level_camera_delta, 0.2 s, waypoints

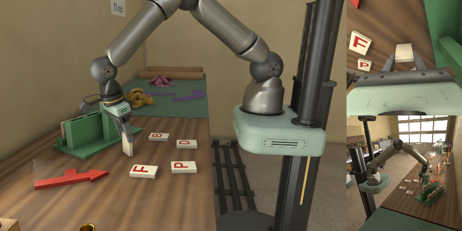R -153 308 775, 21 97 16, -60 0 80, 49. Base. Camera 374, 0 30 96, 100 0 0

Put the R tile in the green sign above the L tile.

R496484499500500500490 B500500500
